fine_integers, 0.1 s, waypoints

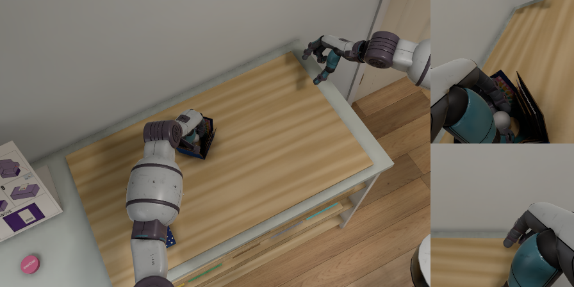R 928 -12 139, 1 57 -82, 100 -1 0, 54, tips 22 7 153, 21 109 155, 9 54 93. L 846 424 58, -1 0 -100, -81 59 1, 24, tips 22 -35 154, 34 -80 154, 9 -79 155. Base. Camera 169 435 1342, 44 -5 -90, -28 -96 -9
92813,-1198,13935,-18898,-18662,-5947,5445,2166,684,15341,2150,10925,15482,872,5414,9328,84613,42434,5839,14165,-27959,-87,2376,2176,-3539,15358,3371,-7974,15447,904,-7936,15495,0,0,0

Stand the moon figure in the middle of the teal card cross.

92803,-1274,13932,-18957,-18590,-5973,5453,2173,756,15338,2152,10943,15482,870,5411,9334,84629,42433,5875,14370,-27867,-75,2731,2177,-3444,15353,3371,-8124,15447,905,-8154,15509,-19,-54,-2
